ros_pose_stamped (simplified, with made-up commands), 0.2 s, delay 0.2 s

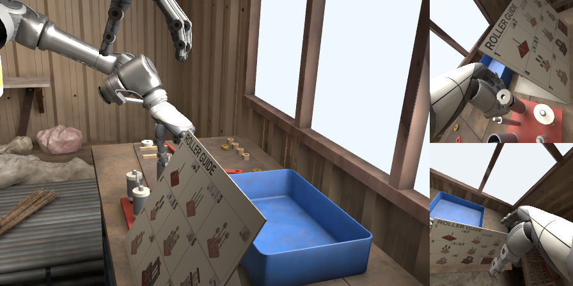R 596 -373 470, 0 0 -100, 100 -7 0, 104, tips 9 -10 133, 25 112 135, 7 113 135, -11 113 131. L 617 -94 160, 0 0 -100, -90 43 0, 34, tips 14 -25 135, 26 -75 136, 7 -75 136, -11 -46 60. Base. Camera 715 -1088 569, 0 94 -33, 100 1 4
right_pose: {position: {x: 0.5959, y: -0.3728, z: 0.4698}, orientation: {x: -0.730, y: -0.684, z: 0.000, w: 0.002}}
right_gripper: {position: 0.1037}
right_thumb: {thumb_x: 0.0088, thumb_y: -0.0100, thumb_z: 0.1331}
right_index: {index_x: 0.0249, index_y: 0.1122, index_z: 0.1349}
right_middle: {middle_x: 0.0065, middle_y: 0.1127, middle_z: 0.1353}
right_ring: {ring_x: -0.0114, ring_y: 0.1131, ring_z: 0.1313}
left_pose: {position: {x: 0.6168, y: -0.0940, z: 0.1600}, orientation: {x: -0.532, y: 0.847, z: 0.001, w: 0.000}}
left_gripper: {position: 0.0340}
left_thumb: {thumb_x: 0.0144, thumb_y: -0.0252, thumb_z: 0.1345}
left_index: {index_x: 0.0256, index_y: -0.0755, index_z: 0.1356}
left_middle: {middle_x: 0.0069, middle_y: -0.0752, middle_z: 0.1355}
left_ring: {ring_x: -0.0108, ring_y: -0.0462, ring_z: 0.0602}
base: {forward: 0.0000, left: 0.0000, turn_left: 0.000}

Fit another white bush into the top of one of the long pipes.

right_pose: {position: {x: 0.5958, y: -0.3730, z: 0.4697}, orientation: {x: -0.730, y: -0.684, z: 0.000, w: 0.002}}
left_pose: {position: {x: 0.6166, y: -0.0938, z: 0.1494}, orientation: {x: -0.532, y: 0.847, z: 0.001, w: 0.000}}
left_gripper: {position: 0.0193}
left_thumb: {thumb_x: 0.0154, thumb_y: -0.0367, thumb_z: 0.1319}
left_index: {index_x: 0.0251, index_y: -0.0705, index_z: 0.1345}
left_middle: {middle_x: 0.0067, middle_y: -0.0687, middle_z: 0.1337}
left_ring: {ring_x: -0.0107, ring_y: -0.0459, ring_z: 0.0605}
base: {forward: -0.0001, left: 0.0001, turn_left: 0.000}
